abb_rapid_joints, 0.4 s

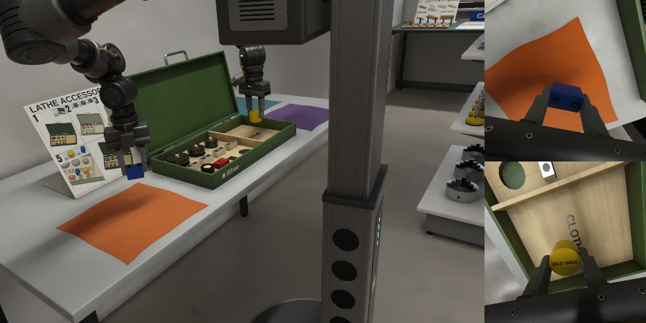R joints 39 59 -73 118 -74 -35 64, 318 -366 105, 0 0 -100, 97 -25 0, 43. L joints 71 21 -109 96 -66 -20 116, 441 158 104, 0 0 -100, -75 -66 0, 44. Torso joints 945. Base. Camera -265 860 530, 43 -80 -41, -89 -44 -7
T_ROB_R: MoveAbsJ [39.0,59.5,-73.4,118.0,-74.3,-34.5,64.3], vmax, fine, tool0;
T_ROB_R: g_MoveTo 42.8;
T_ROB_L: MoveAbsJ [71.4,21.1,-109.0,96.5,-66.3,-20.2,115.5], vmax, fine, tool0;
T_ROB_L: g_MoveTo 43.7;
Set_torso [944.9];
Set_base [0.0,0.0,0.0];

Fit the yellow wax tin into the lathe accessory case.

T_ROB_R: MoveAbsJ [53.4,46.7,-95.5,123.1,-75.0,-38.3,86.9], vmax, fine, tool0;
T_ROB_R: g_MoveTo 38.3;
T_ROB_L: MoveAbsJ [70.8,17.1,-111.6,105.3,-68.1,-24.7,114.8], vmax, fine, tool0;
T_ROB_L: g_MoveTo 38.8;
